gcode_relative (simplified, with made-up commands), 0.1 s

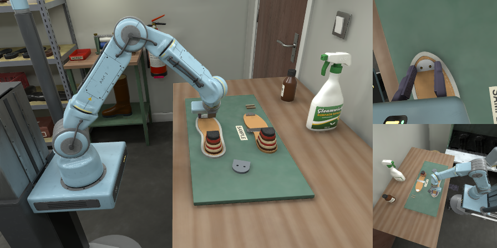R 560 187 38, 1 54 -84, 100 -2 -1, 37. Base. Camera 456 -762 584, 0 85 -52, 100 -3 -4

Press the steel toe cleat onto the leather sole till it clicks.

G91 G1 X0.0 Y0.0 Z1.3 A0.0 B0.0 C0.0 S28.3
